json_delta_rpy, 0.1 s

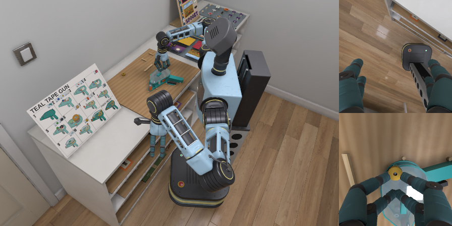R 333 -400 67, 0 1 -100, -87 49 0, 14, tips 19 -15 129, 19 15 130, -19 5 130, -19 -4 130. L 303 330 274, 0 0 -100, 0 -100 0, 112, tips 19 66 131, 19 -66 131, -19 -66 131, -19 66 131. Base. Camera 279 882 1064, -1 -66 -75, -100 -4 6

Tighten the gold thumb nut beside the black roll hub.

{"right": {"position": {"x": 2.1, "y": -3.9, "z": -0.1}, "rotation": {"roll": 0.5, "pitch": 0.4, "yaw": -12.4}, "grip": 0.00}}
